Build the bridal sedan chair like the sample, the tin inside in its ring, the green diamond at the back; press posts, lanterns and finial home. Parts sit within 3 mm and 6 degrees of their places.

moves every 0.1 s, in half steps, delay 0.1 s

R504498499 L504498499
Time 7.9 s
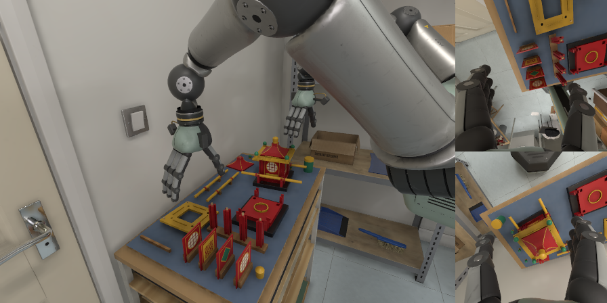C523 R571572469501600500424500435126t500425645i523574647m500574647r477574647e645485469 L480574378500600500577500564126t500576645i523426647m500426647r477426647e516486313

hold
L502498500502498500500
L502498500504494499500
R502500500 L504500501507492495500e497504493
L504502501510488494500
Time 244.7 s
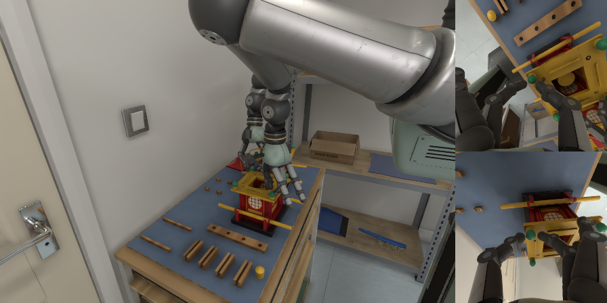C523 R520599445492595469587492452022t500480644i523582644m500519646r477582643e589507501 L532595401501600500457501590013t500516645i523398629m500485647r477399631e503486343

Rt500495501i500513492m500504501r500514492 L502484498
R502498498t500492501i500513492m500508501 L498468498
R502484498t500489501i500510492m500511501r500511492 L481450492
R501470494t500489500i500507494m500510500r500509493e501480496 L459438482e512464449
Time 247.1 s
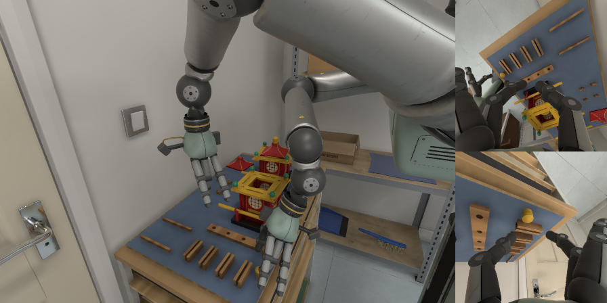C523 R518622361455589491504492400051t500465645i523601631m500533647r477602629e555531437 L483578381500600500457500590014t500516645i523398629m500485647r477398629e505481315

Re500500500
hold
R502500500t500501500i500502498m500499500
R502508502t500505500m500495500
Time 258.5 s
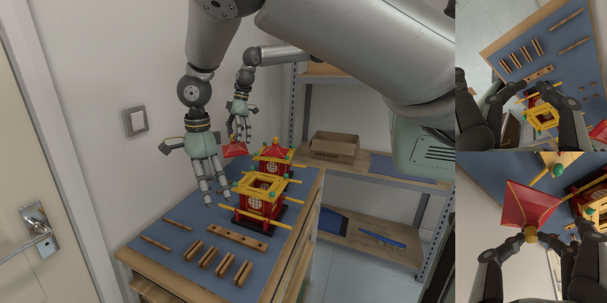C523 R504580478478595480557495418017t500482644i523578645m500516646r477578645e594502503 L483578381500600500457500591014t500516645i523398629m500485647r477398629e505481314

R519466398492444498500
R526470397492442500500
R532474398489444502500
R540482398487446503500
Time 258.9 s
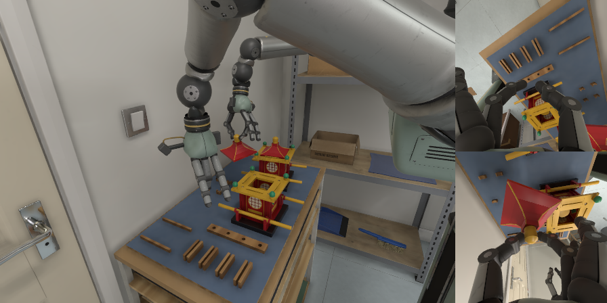C523 R508573455490594468586492450017t500482644i523578645m500516646r477578645e588496497 L483578381500600500457500591014t500516645i523398629m500485647r477398629e505481314

R545492402487448503500
R551504405487454503500
R556518410488464506500
R554538426493478505500
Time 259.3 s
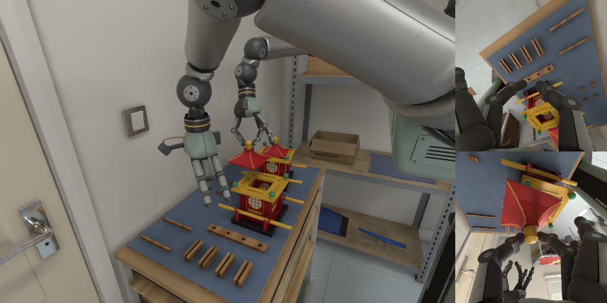C523 R518572433502590457598491485017t500482644i523578645m500516646r477578645e586496495 L483578381500600500457500591014t500516645i523398629m500485647r477398629e505481314

R545552447496490501500
R527550471e493530503
R512540491498498500500e496516501
R505520497e496510499
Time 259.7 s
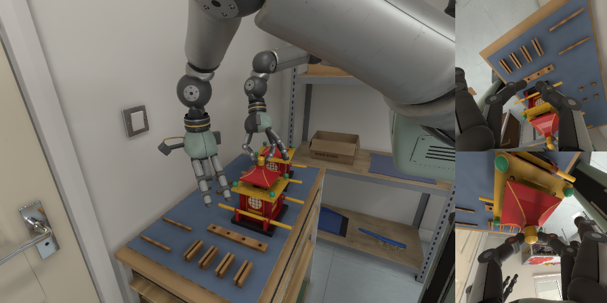C523 R525582423504589455599492493017t500482644i523578645m500516646r477578645e585503496 L483578381500600500457500591014t500516645i523398629m500485647r477398629e505481315

hold
R502498500
hold
hold
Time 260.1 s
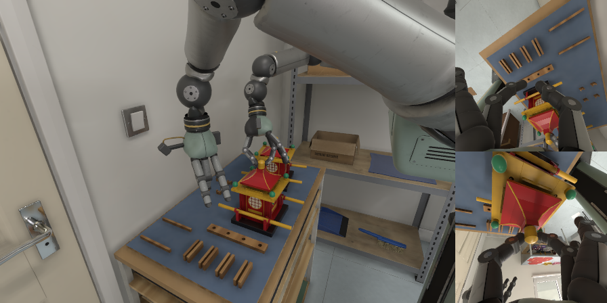C523 R525584423504589455599492493017t500482644i523578645m500516646r477578645e585504496 L483578381500600500457500591014t500516645i523398629m500485647r477398629e505481314

hold
hold
R503498503
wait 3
R502502500
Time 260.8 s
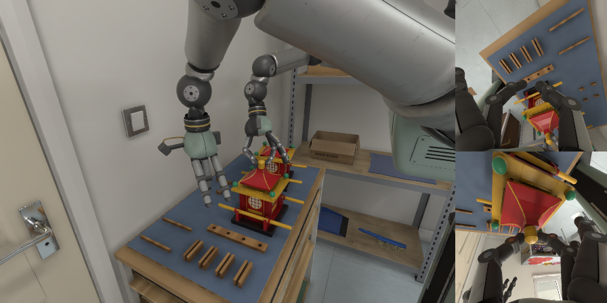C523 R525584423504589455599492493017t500482644i523578645m500516646r477578645e585504497 L483578381500600500457500591014t500516645i523398629m500485647r477398629e505481314

R502506500498500500500
R504506501
R504504501
R504506499
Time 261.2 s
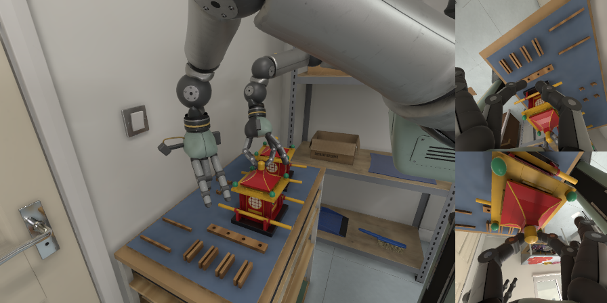C523 R525586424504589454599492493017t500482644i523578645m500516646r477578645e585505497 L483578381500600500457500591014t500516645i523398629m500485647r477398629e505481314

R504506499
R502508500
R502506500
R502504500
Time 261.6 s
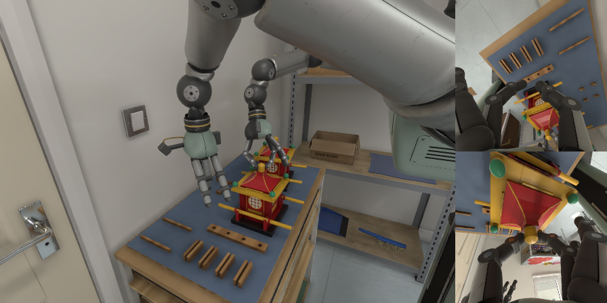C523 R525587423504589454599492493017t500482644i523578645m500516646r477578645e585506497 L483578381500600500457500591014t500516645i523398629m500485647r477398629e505481314

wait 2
R504500501t500514494m500476489
R504498501t500501500m500499500
Rt500499500m500501500
R502498500
hold
Rt500499500i500502499m500500499r500502499
Rt500495500i500503499m500505500r500503499
Rt500493500i500512494m500507500r500514493
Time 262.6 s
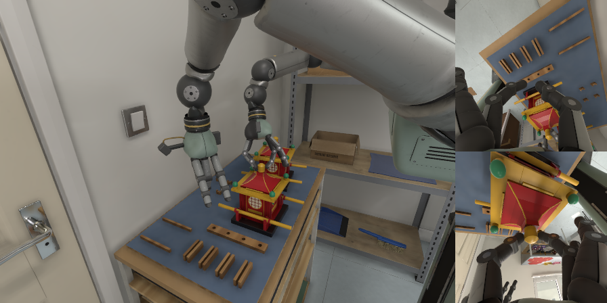C523 R525587424504589454599492493022t500479644i523578645m500519646r477578645e585506497 L483578381500600500457500591014t500516645i523398629m500485647r477398629e505481314

R504490501t500495500i500512493m500505500r500513493
R504474501t500494500i500514492m500505500r500515491
R514458511502500500500t500492500i500512492m500507500r500512492
R533450534506500499500t500489501i500510492m500509501r500509493
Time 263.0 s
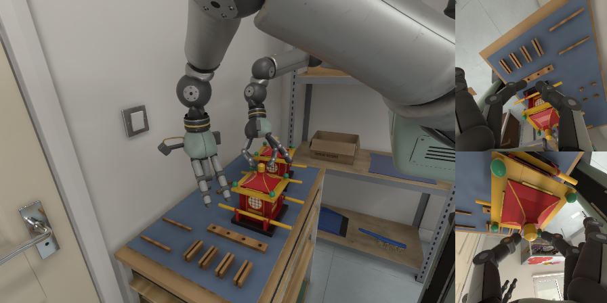C523 R525585424504589454599492493034t500473644i523591638m500525646r477592638e585505497 L483578381500600500457500591014t500516645i523398629m500485647r477398629e505481314

R551452557514500501500t500488501i500506495m500511500r500505495
R564462570524500503500r500504496
R571474576530500503500t500496500r500503498
R570482578533500501500t500498500i500503497r500502498e551442510
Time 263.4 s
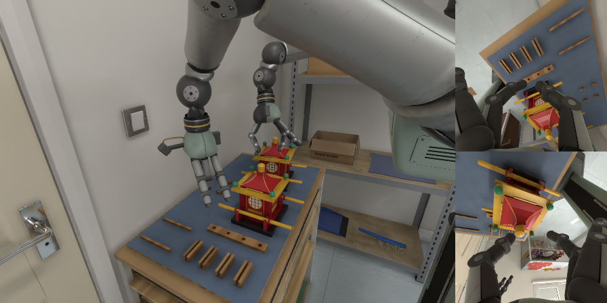C523 R535576435503593464600494492056t500462645i523599632m500536647r477598633e595496502 L483578381500600500457500591014t500516645i523398629m500485647r477398629e505481314

R570488580533500501500m500501500r500504496e555432502
R570494580533500501500r500503497e558434499
R569504575530500503500i500503497e552458504
R564512570524500501500e549482511
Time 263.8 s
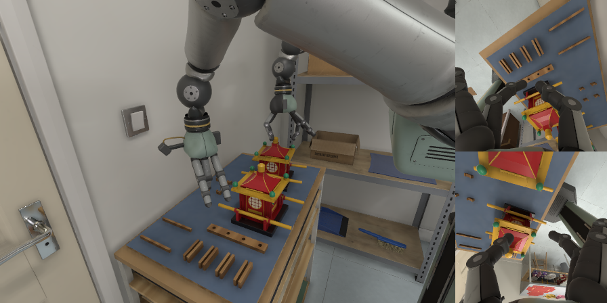C523 R548573451501599484600497491060t500461645i523600632m500538646r477601631e608483504 L483578381500600500457500591014t500516645i523398629m500485647r477398629e505481315

R551518557516500500500e537486507
R531522536e522492503
R515518516e507500504
R507510506
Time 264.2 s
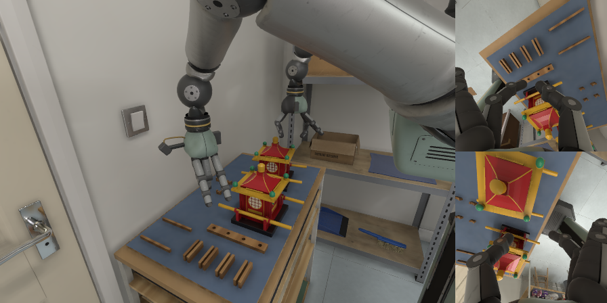C523 R560576465500600500600500491060t500460645i523600632m500538646r477602629e618480506 L483578382500600500457500591014t500516645i523398629m500485647r477398629e505481315

hold
hold
hold
hold
R500498498
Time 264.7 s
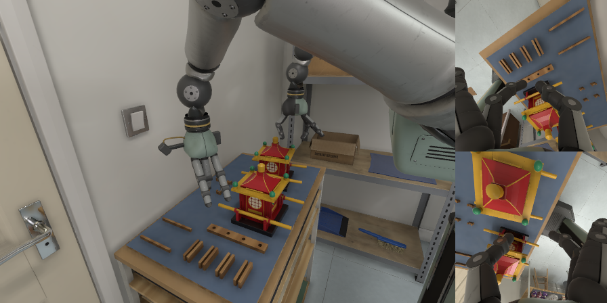C523 R561578467500600500600500491060t500460645i523600632m500538646r477602629e618481506 L483578382500600500457500591014t500516645i523398629m500485647r477398629e505481315

R501498496
hold
hold
hold
hold
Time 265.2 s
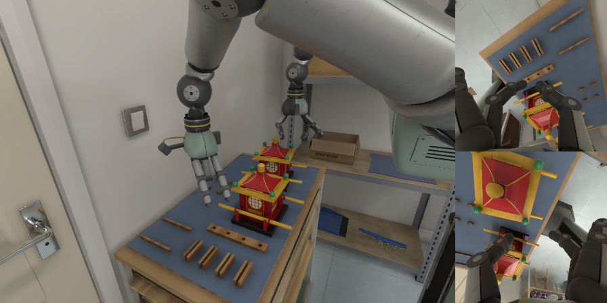C523 R561578466500600500600500491060t500460645i523600632m500538646r477602629e618480506 L483578382500600500457500591014t500516645i523398629m500485647r477398629e505481315

hold
hold
hold
hold
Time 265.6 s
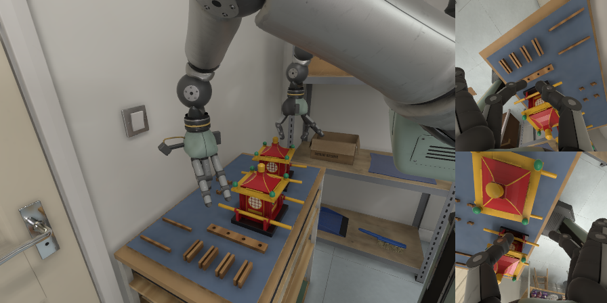C523 R561578466500600500600500491060t500460645i523600632m500538646r477602629e618480506 L483578382500600500457500591014t500516645i523398629m500485647r477398629e505481315

hold
hold
hold
hold
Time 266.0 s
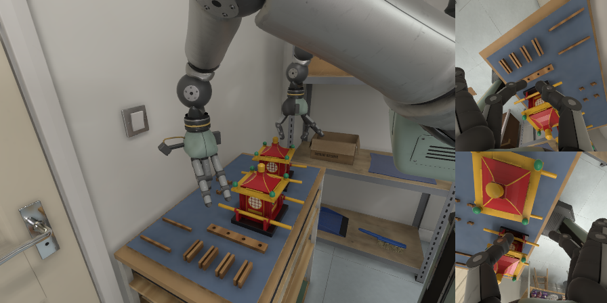C523 R561578466500600500600500491060t500460645i523600632m500538646r477602629e618480506 L483578382500600500457500591014t500516645i523398629m500485647r477398629e505481315

done
